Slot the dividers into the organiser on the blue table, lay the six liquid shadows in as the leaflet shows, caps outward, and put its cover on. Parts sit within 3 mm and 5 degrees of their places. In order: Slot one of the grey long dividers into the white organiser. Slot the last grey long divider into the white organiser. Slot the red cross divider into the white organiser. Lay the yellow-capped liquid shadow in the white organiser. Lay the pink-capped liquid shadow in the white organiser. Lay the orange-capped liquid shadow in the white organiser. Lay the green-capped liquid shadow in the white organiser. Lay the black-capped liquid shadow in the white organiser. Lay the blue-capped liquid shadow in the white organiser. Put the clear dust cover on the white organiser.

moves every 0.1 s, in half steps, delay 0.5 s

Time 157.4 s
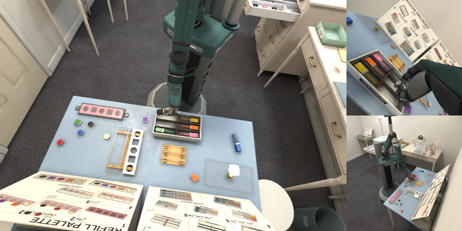C562 R514674351492600496492495400016t515530624i521561626m504561625e522539409

R500530500501502498500
R500524500
R499518502
R500510500
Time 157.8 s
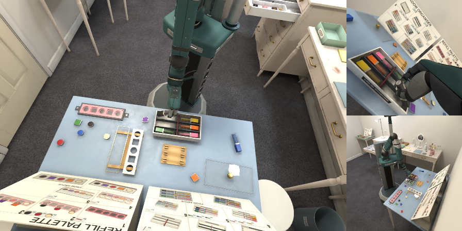C562 R514679351493600496491496401016t515530624i521561626m504561625e521542404

Rt501506499i500496499m500499500
Rt500502500i500499500
Rt500499500i500501500m500501500
Rt500497500i500503500m500503500
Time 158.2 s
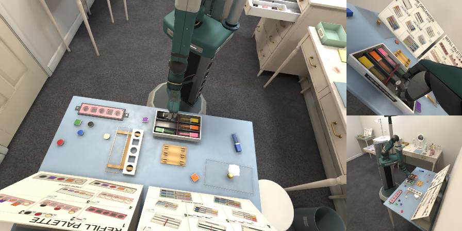C562 R514685351494600497489497401016t515530624i521561626m504561625e520547399

Rt500494500i500505500m500505500
Rt500493500i500507499m500506500
Ri500504499m500504500
Rt500495500i500502500
Rt501500500
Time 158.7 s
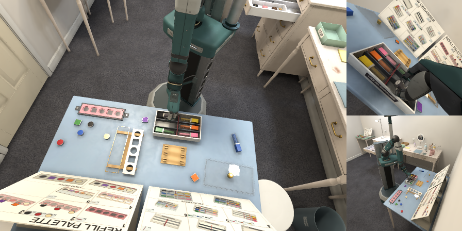C562 R514686351494600497489497401017t515530625i521562626m504562625e520548398

Rt500502500
hold
Rt500502500
hold
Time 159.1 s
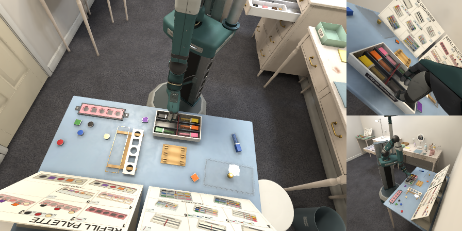C562 R514687351494600497489497401029t515524624i521568625m504568625e520548398

R502498501
R515484501499494502500
R534470499501486503500t500498500i500502500m500503500
R560472497500476504500
R582484497499470506500
R596492497498464508500
R599494498498464508500
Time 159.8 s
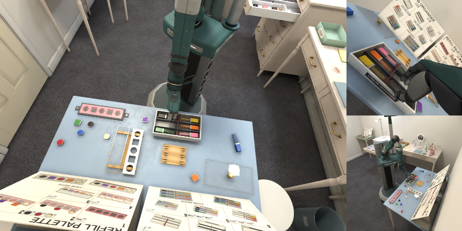C562 R514687351494600497489497401028t515525624i521569626m504568625e520548398

R600494501496464507500
R603494505496464507500
R606494508497462505500
R607494514497462505500
